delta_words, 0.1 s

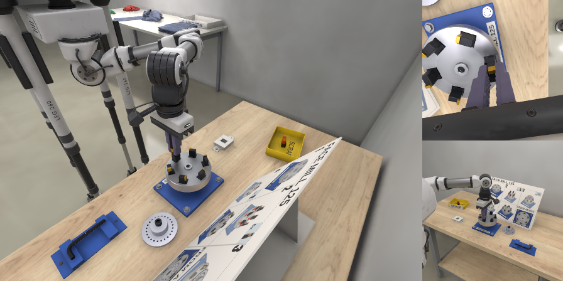R -92 390 427, 0 100 0, -76 0 65, 10. Base. Camera 1329, 1 64 77, 100 -2 0

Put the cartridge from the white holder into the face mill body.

R down 8 close 9 B500500500
